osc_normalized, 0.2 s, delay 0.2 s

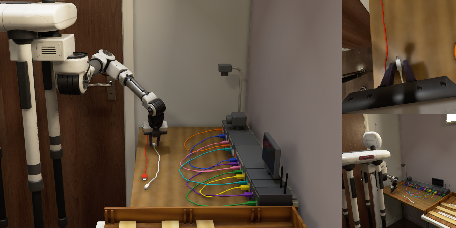R 559 254 20, -6 43 -90, 99 13 0, 24. Base. Camera 590 -1668 728, 2 96 -28, 100 -2 1

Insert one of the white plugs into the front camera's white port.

[-0.001, -0.001, -0.003, 0.000, 0.000, 0.000, 1.00, 0.000, 0.000, 0.000]
